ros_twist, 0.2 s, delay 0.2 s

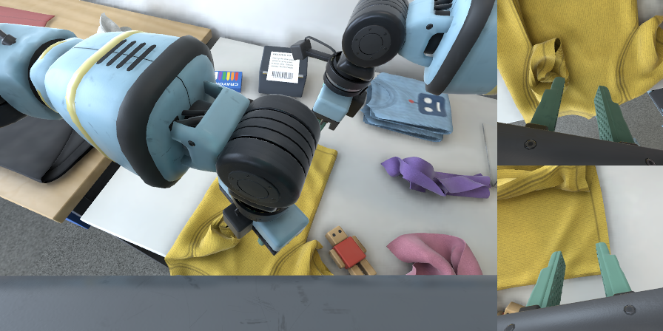R 515 -131 874, 5 14 -99, 91 -42 -2, 35. L 315 -11 878, 2 3 -100, -78 -63 -3, 34. Base. Head 0 58. Camera 197 0 1252, 52 0 -85, 0 -100 0

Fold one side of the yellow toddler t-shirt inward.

right_twist: {linear: {x: 0.000, y: 0.000, z: 0.000}, angular: {x: 0.00, y: 0.00, z: 0.00}}
right_gripper: {position: 0.035}
left_twist: {linear: {x: 0.006, y: 0.026, z: -0.011}, angular: {x: -0.02, y: 0.01, z: -0.53}}
left_gripper: {position: 0.031}
cmd_vel: {linear: {x: 0.000, y: 0.000}, angular: {z: 0.00}}
head: {pan: 0.00, tilt: 0.00}
